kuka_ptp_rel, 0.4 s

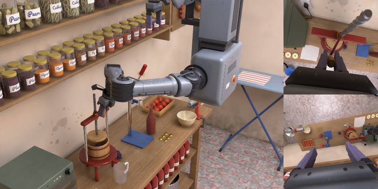R joints 158 7 -139 73 78 110 -65, 390 -41 1765, 0 0 -100, 0 100 0, 94. L joints 106 63 -108 117 -70 -12 -39, 505 319 1334, 36 -1 -93, -1 -100 0, 24. Torso joints 751. Base. Camera -548 1627 2267, 47 -77 -44, -85 -52 0

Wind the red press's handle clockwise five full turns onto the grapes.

L: PTP_REL {A1 -1.04, A2 0.87, A3 0.28, A4 -9.84, A5 2.26, A6 2.95, A7 -10.31}
L: GRIP(21.2)
